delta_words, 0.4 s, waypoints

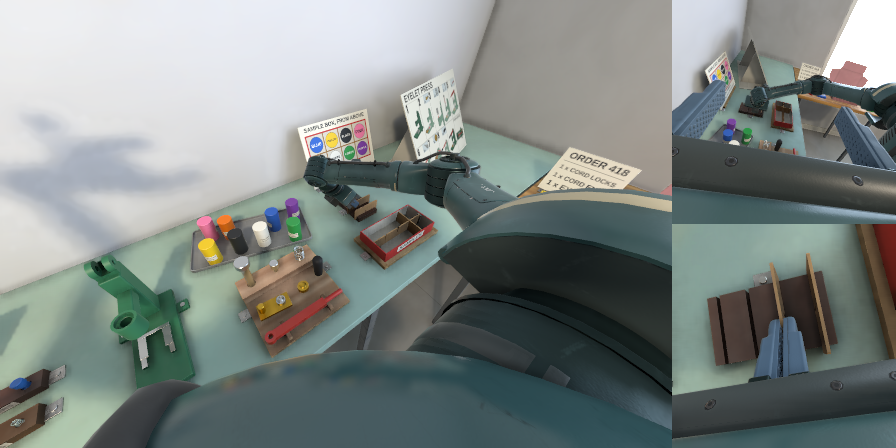R 57 477 578, 49 79 37, 60 1 -80, 2. L -399 37 210, 82 7 57, 57 -7 -82, 110. Base. Head -36 45. Camera 517, 0 70 71, 100 0 0

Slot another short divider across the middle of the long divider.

R up 53 away 1 tipnear 1 ccw 14 close 2 B500500500
